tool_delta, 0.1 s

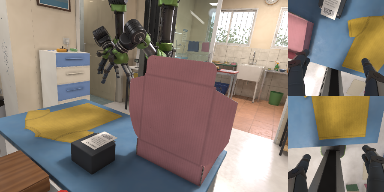R -197 194 1097, 0 100 0, -82 0 57, 126, tips 0 -75 146, 12 74 147, -12 74 147. L -105 183 811, 0 100 0, -93 0 36, 126, tips 0 75 145, 12 -74 147, -12 -74 147. Base. Camera 1188, 2 28 96, 100 -8 0

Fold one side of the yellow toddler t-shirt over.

R500500526 L500500526 B500500500
